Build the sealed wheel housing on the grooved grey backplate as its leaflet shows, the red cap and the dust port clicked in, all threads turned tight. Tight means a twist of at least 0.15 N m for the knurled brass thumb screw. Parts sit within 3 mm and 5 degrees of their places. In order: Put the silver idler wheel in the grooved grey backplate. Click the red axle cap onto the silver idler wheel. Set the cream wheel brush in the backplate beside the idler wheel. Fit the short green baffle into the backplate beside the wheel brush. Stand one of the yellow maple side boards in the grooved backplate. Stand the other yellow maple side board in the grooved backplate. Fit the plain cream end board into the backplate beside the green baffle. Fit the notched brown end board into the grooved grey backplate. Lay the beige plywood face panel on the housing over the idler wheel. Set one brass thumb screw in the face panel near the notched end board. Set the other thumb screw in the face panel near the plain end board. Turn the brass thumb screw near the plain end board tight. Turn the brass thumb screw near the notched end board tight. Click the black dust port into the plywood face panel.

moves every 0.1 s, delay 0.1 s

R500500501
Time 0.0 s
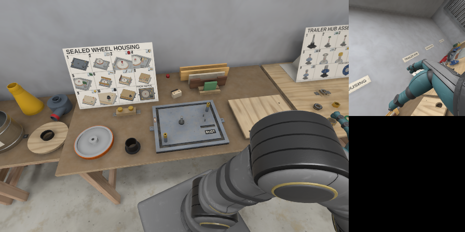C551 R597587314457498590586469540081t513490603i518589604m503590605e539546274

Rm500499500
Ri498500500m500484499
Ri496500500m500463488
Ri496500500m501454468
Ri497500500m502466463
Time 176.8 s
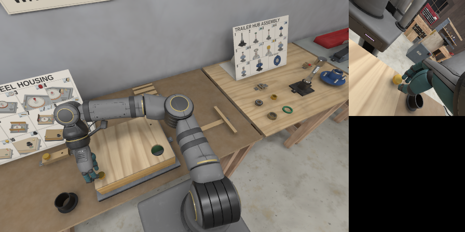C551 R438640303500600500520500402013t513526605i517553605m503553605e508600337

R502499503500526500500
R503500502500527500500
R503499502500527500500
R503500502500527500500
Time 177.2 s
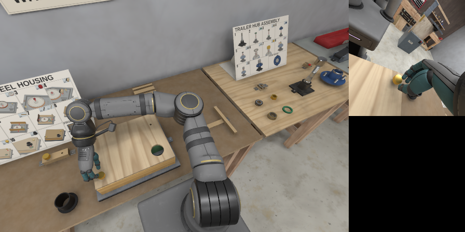C551 R439640304500600501493501400013t513526605i517553605m503553605e515599339

R503500502500526500500e528495502
R503500502500526500500
R503499502500527501500
R503499502500527501500
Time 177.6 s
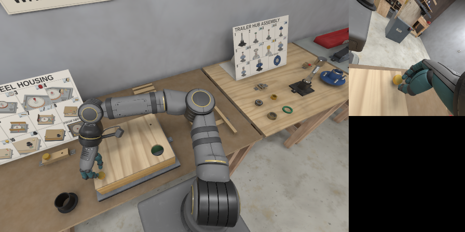C551 R440640304500600501465501406013t513526605i517553605m503553605e523597339

R503499502500527500500
R503500502499527500500
R503500502499526500500
R504500501499526500500
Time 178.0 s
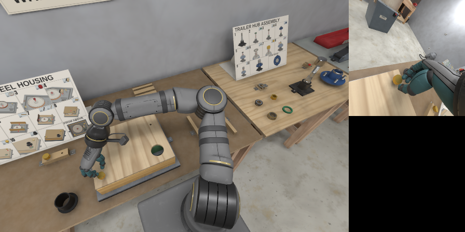C551 R440640305500600501439501421013t513526605i517553605m503553605e531592338

R504499500500526500500
R504499500500527500500e518473486
R504499500500527500500e516471484
R503500500500527501500
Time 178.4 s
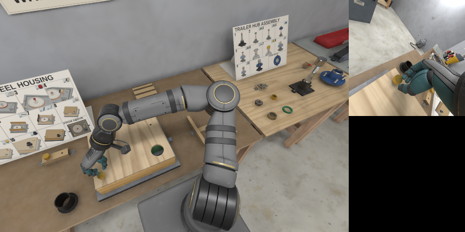C551 R441640305501600501419501441013t513526605i517553605m503553605e537585335

R503500500500527501500
R503500500500527500500
R504500500500526500500
R504500499500526500500
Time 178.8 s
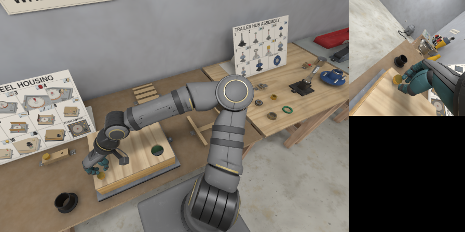C551 R442640305500600501406500467013t513526605i517553605m503553605e541574328

R503500499500526500500
R503499499500527500500
R502499499500527500500
R503499498500527500500
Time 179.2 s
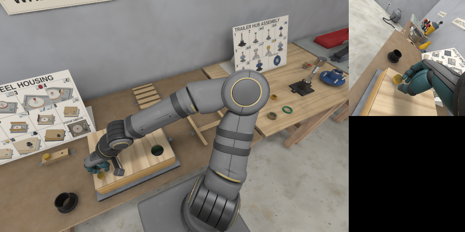C551 R443640305501600501400501494013t513526605i517553605m503553605e540560316

R503500498500527500500
R503501498500527500500
R502502498499527500500
R502502498499527500500
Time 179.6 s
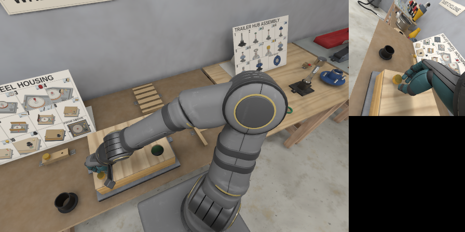C551 R444639304501600501403500523013t513526605i517553605m503553605e535549298

R502501498499527500500e489494476
R502500498500527500500e492497488
R502499498500527501500
R501499498500527501500e490499495
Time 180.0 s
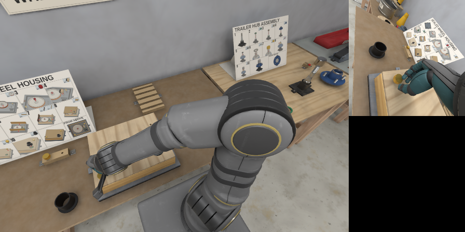C551 R444640304501600500413501550013t513526605i517553605m503553605e531546288

R501499498500527501500
R501500498500527500500
R500500498500527500500
R500499498500525500500
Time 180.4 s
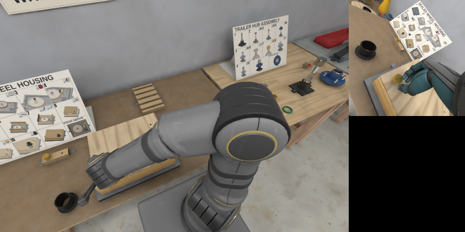C551 R445640303500600500431501573013t513526605i517553605m503553605e528546285

R500499498500519500500
hold
hold
R501500501
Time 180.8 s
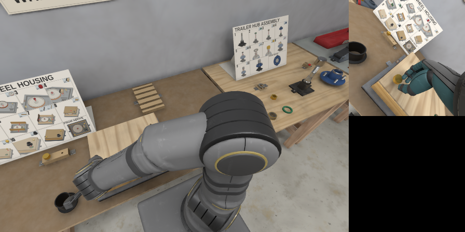C551 R445640302500600500449501586013t513526605i517553605m503553605e523545280

hold
hold
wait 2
R500487501e509501515
R500474501
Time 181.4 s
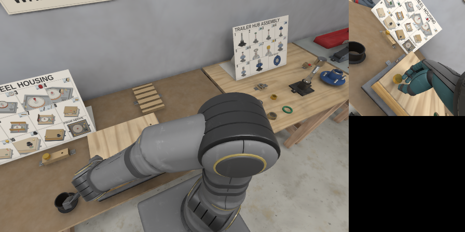C551 R445640302501600500450501587013t513526605i517553605m503553605e523545280

R500461501
R501456502
R501465501
hold
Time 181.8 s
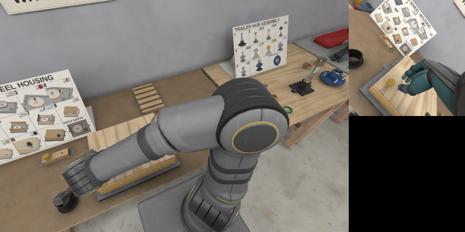C551 R444629302500600500450500587013t513526605i517553605m503553605e529546289

R501491501
hold
hold
hold
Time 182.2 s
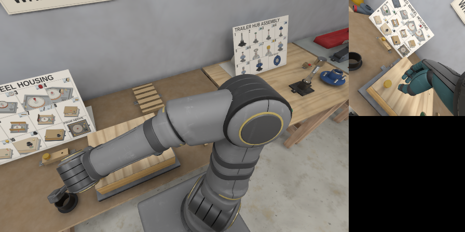C551 R445625302501600500450501587013t513526605i517553605m503553605e531547292

hold
R497497500500499501500
R490488500499497503500
R479475499498494507500e502503510
R467460499497490511500e502506520
R457446501496487515500e500510529
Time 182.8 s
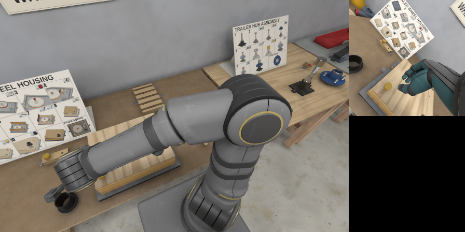C551 R442622302498600499448500586013t513526605i517553605m503553605e532548293

R449434506495484518500e496514537
R444428514494483519500e490519544
R441429524493483519500e481525549
R439440535493484517500e470531551
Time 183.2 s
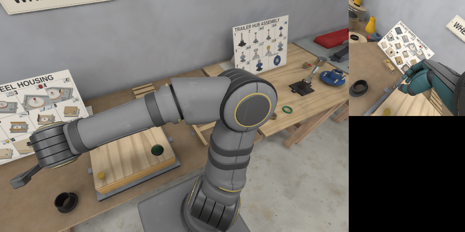C551 R427604302482598493436494577013t513526605i517553605m503553605e531551303

R436459545494485514500e458537549
R433485552496487510500e447543543
R430516554498489505500e438548535
R429546550501490499500e431551523
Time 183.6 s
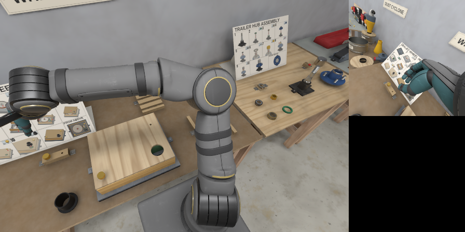C551 R407588313469593481425488566013t513526605i517553605m503553605e520561318

R431572541504491493500e427553510
R437591529508491489500e428553498
R446600517511491486500e433552488
R457601507514490485500e441549481
